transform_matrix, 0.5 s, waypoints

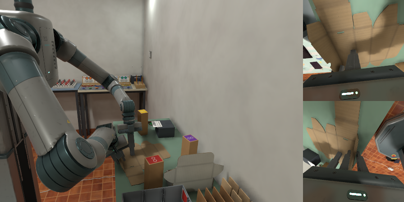R 415 -66 31, 23 46 -86, -94 -13 -33, 23. L 484 4 17, 6 -34 -94, 99 13 2, 0. Base. Camera 381 -886 619, 21 93 -31, 98 -21 3
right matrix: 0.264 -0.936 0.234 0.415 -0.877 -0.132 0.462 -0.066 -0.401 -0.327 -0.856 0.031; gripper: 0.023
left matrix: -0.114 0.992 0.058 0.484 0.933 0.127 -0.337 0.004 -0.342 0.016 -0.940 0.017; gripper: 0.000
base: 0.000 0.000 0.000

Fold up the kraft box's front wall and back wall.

right matrix: 0.270 -0.933 0.237 0.415 -0.876 -0.136 0.462 -0.065 -0.399 -0.333 -0.855 0.032; gripper: 0.000
left matrix: -0.116 0.992 0.046 0.476 0.934 0.125 -0.335 0.015 -0.338 0.004 -0.941 0.037
base: -0.001 0.000 0.000
